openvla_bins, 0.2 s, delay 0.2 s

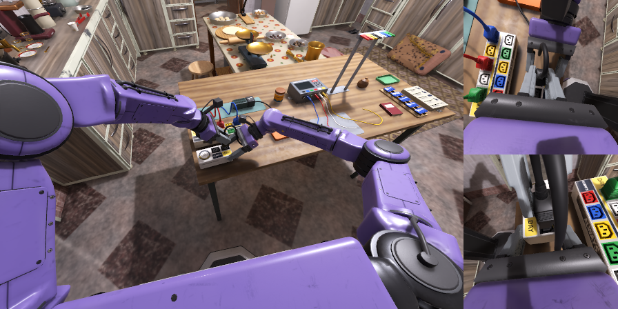R -17 -16 690, -79 53 30, -31 -78 55, 65. L -25 -63 642, 59 30 75, 31 78 -55, 22. Camera 612, 0 -58 -82

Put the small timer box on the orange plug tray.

146 117 114 128 131 130 148 146 118 116 128 131 131 0
